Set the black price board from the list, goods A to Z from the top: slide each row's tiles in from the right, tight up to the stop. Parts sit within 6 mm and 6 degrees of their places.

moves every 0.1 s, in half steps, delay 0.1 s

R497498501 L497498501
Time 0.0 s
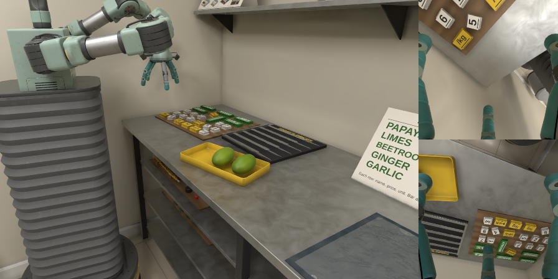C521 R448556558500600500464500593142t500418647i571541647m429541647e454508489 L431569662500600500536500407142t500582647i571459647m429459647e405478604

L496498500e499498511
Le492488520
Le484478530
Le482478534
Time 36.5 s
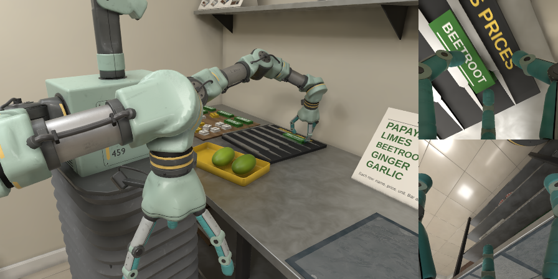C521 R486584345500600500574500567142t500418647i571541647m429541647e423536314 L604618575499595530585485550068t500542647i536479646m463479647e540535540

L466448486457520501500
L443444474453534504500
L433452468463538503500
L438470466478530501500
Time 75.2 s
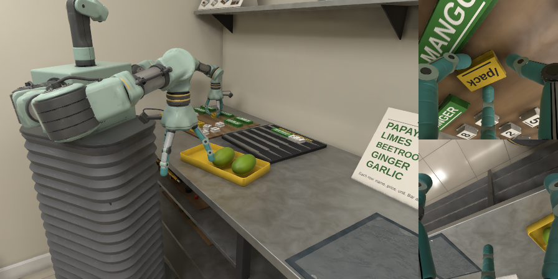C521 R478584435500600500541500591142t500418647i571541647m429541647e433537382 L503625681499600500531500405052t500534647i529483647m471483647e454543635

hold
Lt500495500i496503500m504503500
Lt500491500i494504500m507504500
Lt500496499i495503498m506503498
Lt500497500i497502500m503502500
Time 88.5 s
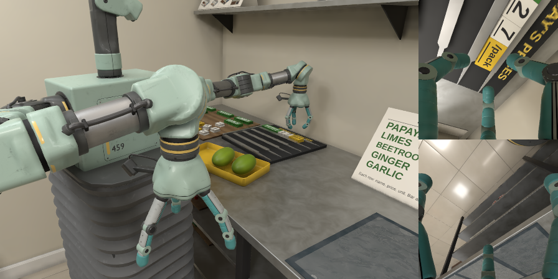C521 R487584358500600500570500571142t500418647i571541647m429541647e427537323 L595608578500600500497500600054t500535646i530483647m470483646e527559559

hold
B499500506
B496501521
B493502540
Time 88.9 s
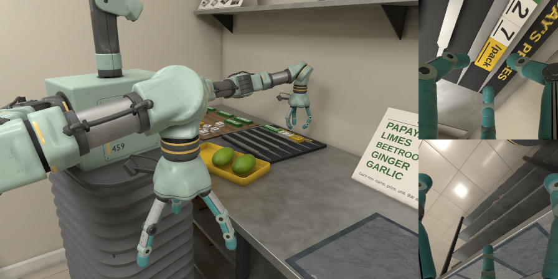C521 R488584358500600500569500572142t500418647i571541647m429541647e429537323 L593608580500600500497500600054t500535646i530483647m470483646e525559561

B490504556
B488504565
B487504569
B488503565
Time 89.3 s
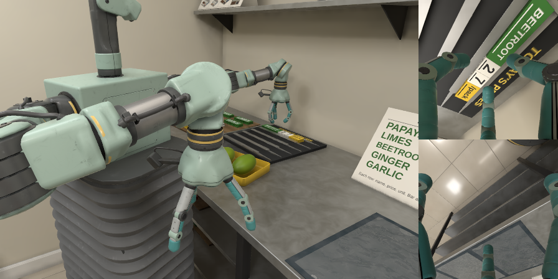C521 R498584370500600500559500581142t500418647i571541647m429541647e443537327 L574608604500600500483500599054t500535646i530483647m470483646e510559575

B490503555
B493502539
B497501520
hold
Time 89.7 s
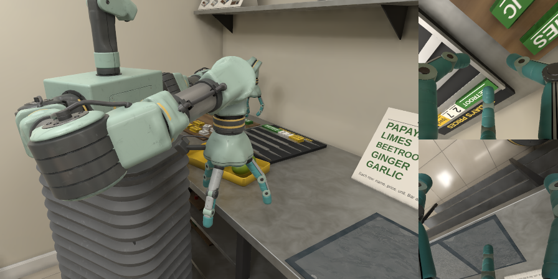C521 R508584387500600500546500589142t500418647i571541647m429541647e461537335 L545608629500600500468500595054t500535646i530483647m470483646e487559591

hold
hold
hold
hold
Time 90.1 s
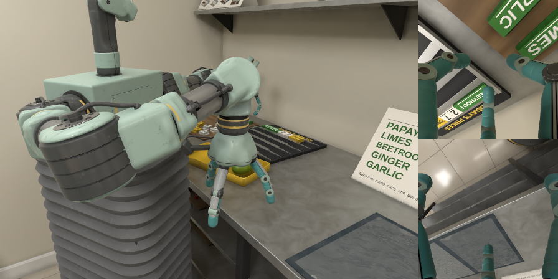C521 R509585386500600500545500589142t500418647i571541647m429541647e461537335 L546608629500600500468500595054t500535646i530483647m470483646e487559590

L478496514500520500500t500504500i503498500m496498500
L462496523500544500500e488508504
L443500538500570500500i503498500e473506508
L437502543500588500500e472504509
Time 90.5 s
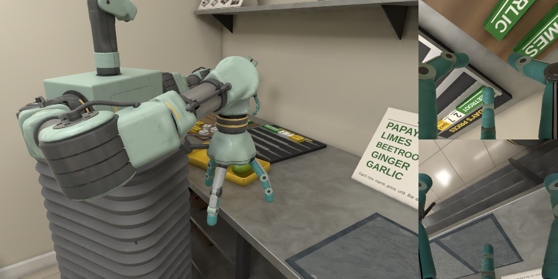C521 R509584387500600500545500589142t500418647i571541647m429541647e461537335 L542608632500600500482500598060t500538646i533481647m467481646e484560591

L437506543500598500500e472498509
L447508535500602500500e479502506
L459514526500600500500e488506504
L470516520500598500500e496506501
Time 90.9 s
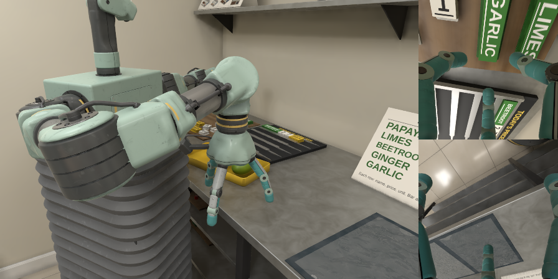C521 R508584387500600500545500589142t500418647i571541647m429541647e461537335 L532609639500600500539500592062t500539646i534481647m466481646e480560593

L481514512500582500500
L489510506500562500500
L493504500500536500500
hold
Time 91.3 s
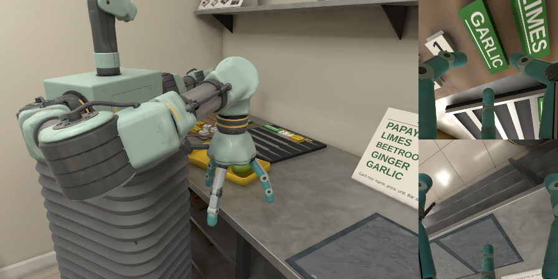C521 R509584386500600500545500589142t500418647i571541647m429541647e461537335 L529612641500600499577500564062t500539646i534481647m466481646e479561593

hold
hold
L497518500502498499500
L494540499
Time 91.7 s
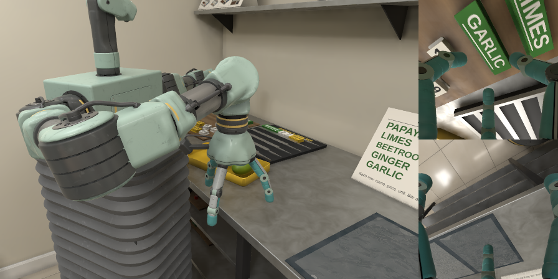C521 R509584387500600500545500589142t500418647i571541647m429541647e461537335 L529613641500600499580501561062t500539646i534481647m466481646e478561593

L493556500
L493554500
L494540499
L494528499
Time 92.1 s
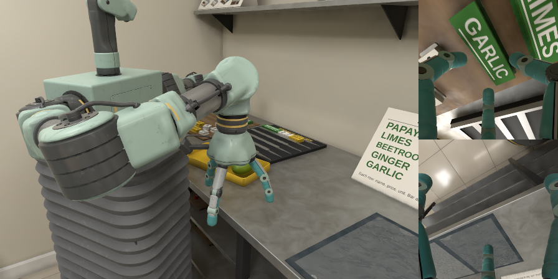C521 R509584387500600500545500589142t500418647i571541647m429541647e461537335 L528622642500600500579500561062t500539646i534481647m466481646e478566592

L497512500
hold
hold
hold
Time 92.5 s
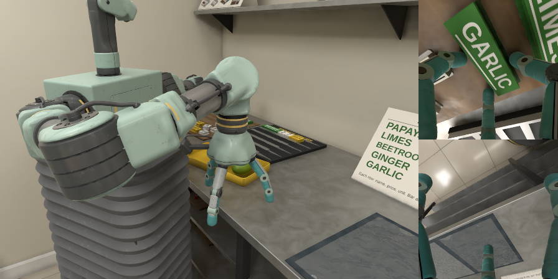C521 R509584386500600500545500589142t500418647i571541647m429541647e461537335 L528625642500600500579500561062t500539646i534481647m466481646e478567592

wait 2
Lt500492500i493504500m507504500
Lt500488500i490506500m510505500
Lt500495500i496502500m504502500
Lt500497499i496503499m503503499
Lt500493497i493507496m506506497
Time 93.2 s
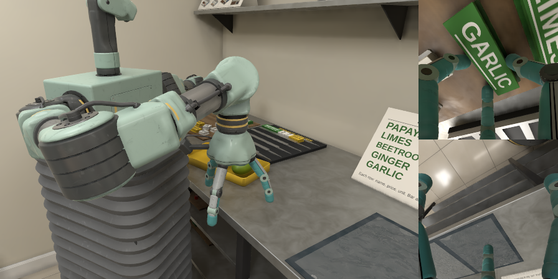C521 R509584386500600500545500589142t500418647i571541647m429541647e461537335 L528625642500600500579500561051t500534647i528482647m472482647e478567592

Lt500490497i490509496m509508496
L496488498i492508496
L496474498t500489497i491507497m510507497
L502454483
